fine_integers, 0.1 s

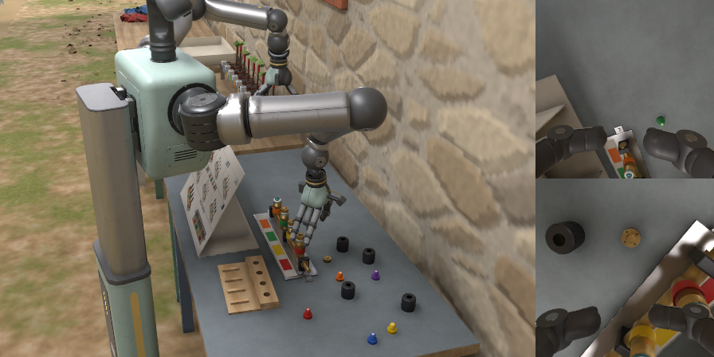R 438 -140 117, 11 4 -99, -88 -46 -12, 32, tips 0 -26 129, 23 102 129, 0 24 130, -23 102 129. L 557 340 310, 1 -1 -100, 81 -58 1, 24, tips 0 22 129, 23 -102 129, 0 -20 130, -23 -102 129. Base. Camera -346 -1374 1006, 40 80 -45, 89 -45 0
43776,-14033,11716,-26038,15751,-1125,3229,0,-2596,12918,2303,10222,12946,0,2403,13031,-2303,10207,12931,55710,33978,30951,27860,14325,55,2444,0,2211,12911,2303,-10222,12902,0,-2003,13008,-2303,-10224,12901,0,0,0

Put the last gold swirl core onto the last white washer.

44144,-14723,11246,-27432,13603,-1203,3224,0,-2545,12849,2303,10231,12937,0,2351,12995,-2303,10167,12968,55720,33995,30947,27865,14327,45,2427,0,2197,12834,2303,-10193,12932,0,-1987,13001,-2303,-10194,12931,10,1,0
